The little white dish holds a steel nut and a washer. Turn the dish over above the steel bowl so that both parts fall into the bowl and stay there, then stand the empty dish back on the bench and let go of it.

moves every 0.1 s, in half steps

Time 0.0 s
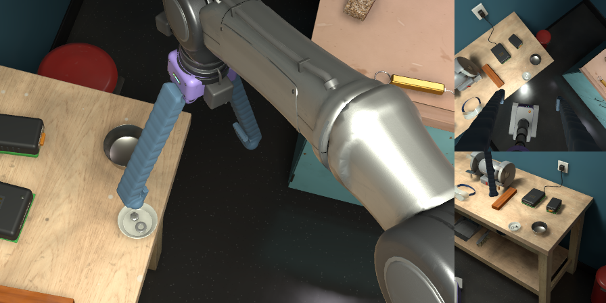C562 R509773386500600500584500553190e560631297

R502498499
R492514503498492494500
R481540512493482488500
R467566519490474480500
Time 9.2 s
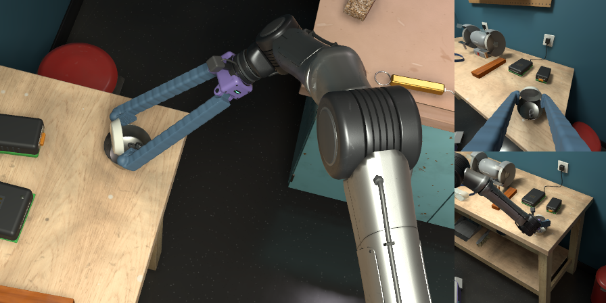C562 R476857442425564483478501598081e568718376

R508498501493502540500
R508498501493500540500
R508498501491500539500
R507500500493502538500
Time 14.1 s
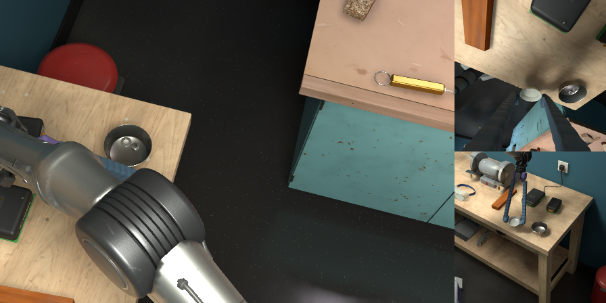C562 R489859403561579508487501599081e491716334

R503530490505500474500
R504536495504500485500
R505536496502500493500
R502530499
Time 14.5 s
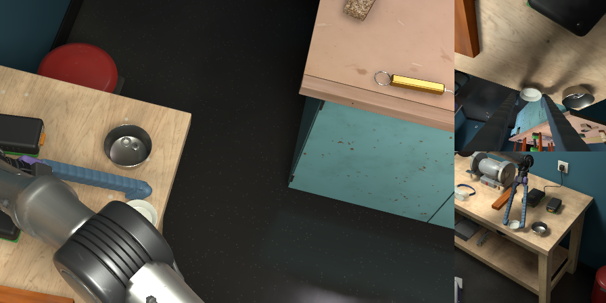C562 R490866402571570509488500599080e484737333

R500518497
hold
hold
R502498499
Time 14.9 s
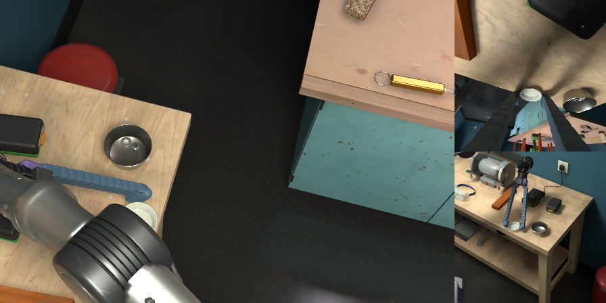C562 R490869402571569509488500599080e484738333

R502498499500500500531
hold
hold
hold
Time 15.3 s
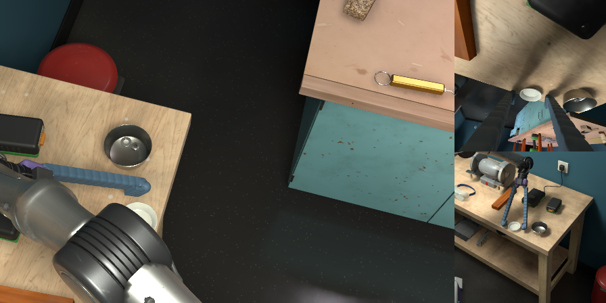C562 R490869402571570509487500599112e484738333

R502492499
R499472498
R496446498
R489426496
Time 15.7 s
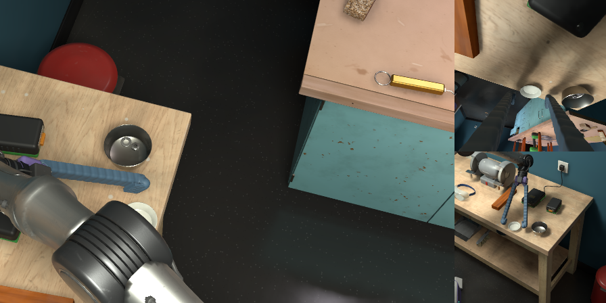C562 R489864402571570509487500599112e485734332

R484418495
R476424495
R475438496
R483462498
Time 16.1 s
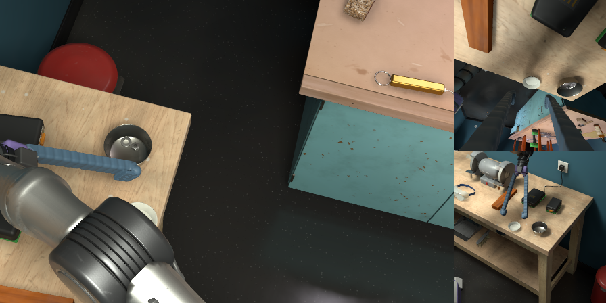C562 R484848401571570509487500599112e484726330

hold
hold
R503498498
hold
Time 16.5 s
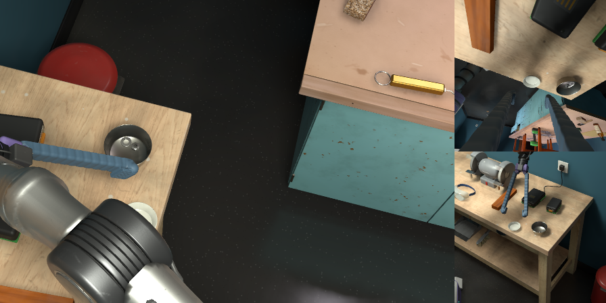C562 R483847401571570509487500599112e484727330

hold
hold
hold
hold
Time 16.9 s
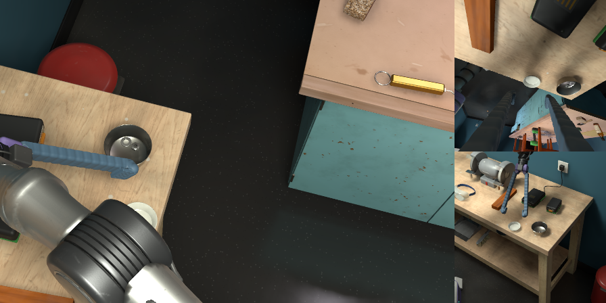C562 R483847401571569509487500599112e484727330

hold
hold
hold
hold
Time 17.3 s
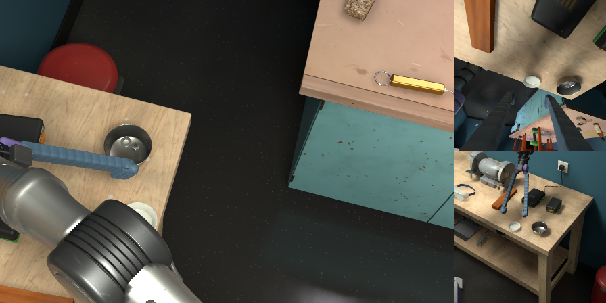C562 R483847401571569509487500599112e484727330

done
